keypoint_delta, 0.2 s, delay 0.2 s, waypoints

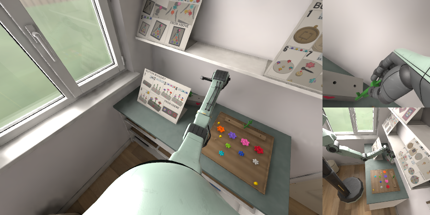R 392 596 656, 7 99 7, 61 -10 79, 13, tips 21 40 148, 28 73 150, 6 71 149, -13 48 80. Base. Camera 1618, 0 77 64, 100 0 0

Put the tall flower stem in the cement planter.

R445487558506499510488502493t500511497i500497499m500494497r500501500 B500500500
